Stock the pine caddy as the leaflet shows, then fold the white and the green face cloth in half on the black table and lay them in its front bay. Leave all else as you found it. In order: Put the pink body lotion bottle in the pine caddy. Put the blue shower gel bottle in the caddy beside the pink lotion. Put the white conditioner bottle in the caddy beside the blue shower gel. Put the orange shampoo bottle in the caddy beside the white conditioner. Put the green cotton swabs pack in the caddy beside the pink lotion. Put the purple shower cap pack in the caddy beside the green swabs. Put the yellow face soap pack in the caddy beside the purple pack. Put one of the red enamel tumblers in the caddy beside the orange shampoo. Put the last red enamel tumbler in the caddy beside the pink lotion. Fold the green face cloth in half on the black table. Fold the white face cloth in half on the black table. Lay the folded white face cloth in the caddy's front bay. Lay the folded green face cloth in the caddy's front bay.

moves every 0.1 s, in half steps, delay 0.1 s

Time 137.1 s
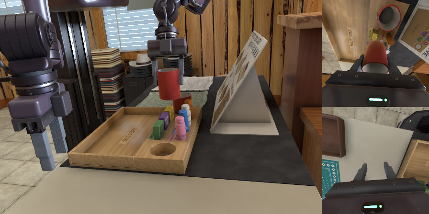C520 R448555351500600500500500600050e416515435 L501545427495594467599500484064e535484515

L482496431498502499500
L486496437
L490496438500502500500
L490498438
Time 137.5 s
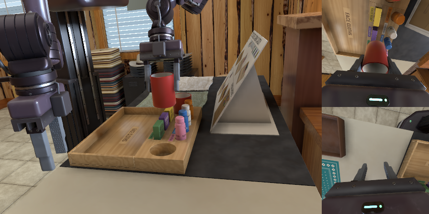C520 R448556351500600500500500600050e416515435 L498545413495594467599500483064e532484504

L492498439
L492498439
L494500439
L493502441
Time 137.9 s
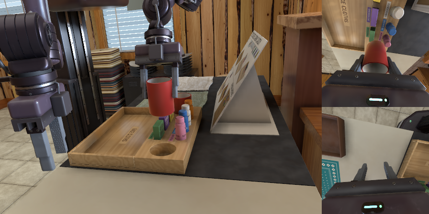C520 R448556351500600500500500600050e416515435 L496545397494594467598500483064e525480488

L494512455
L497524471498500499500
L499536487
L501540498
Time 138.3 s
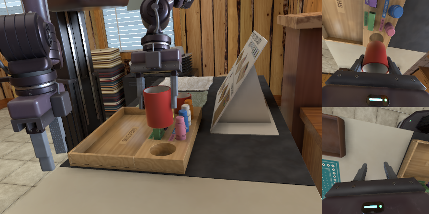C520 R448556351500600500500500600050e416515435 L495549388494594467598500483064e520479483

L499536504
L498530506
L499524504
L499522502
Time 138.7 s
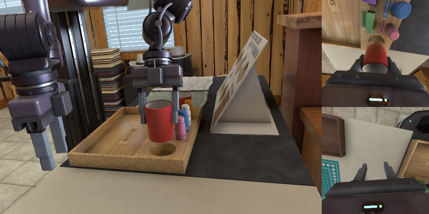C520 R448555352500600500500500600050e416515435 L495557387494594466598500483064e518481483

L501518503
L499514504
L499508504
hold
